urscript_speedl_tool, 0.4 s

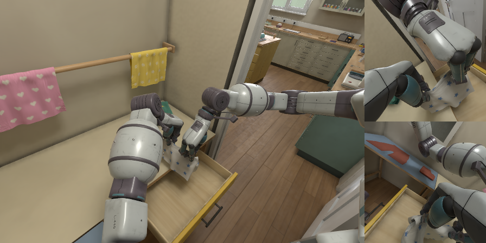R 103 563 500, -1 100 -1, -69 -1 -73, 0, tips 20 47 154, 30 64 155, 4 59 153. L 16 570 584, 0 100 0, -69 0 -72, 0, tips 21 -47 154, 31 -64 155, 6 -61 153. Base. Camera 1526, 7 61 79, 99 -12 0

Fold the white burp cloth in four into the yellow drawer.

speedl(in_tool([0.145, -0.052, 0.032, 0.00, 0.00, 0.00]), a=5) # right
rq_move(254) # right
set_thumb([0.000, 0.000, 0.000]) # right
set_index([0.000, 0.000, 0.000]) # right
set_middle([0.000, 0.000, 0.000]) # right
speedl(in_tool([0.143, -0.052, 0.035, 0.00, 0.00, 0.00]), a=5) # left
rq_move(255) # left
set_thumb([0.000, 0.000, 0.000]) # left
set_index([0.000, 0.000, 0.000]) # left
set_middle([0.000, 0.000, 0.000]) # left
set_base([0.000, 0.000, 0.000])
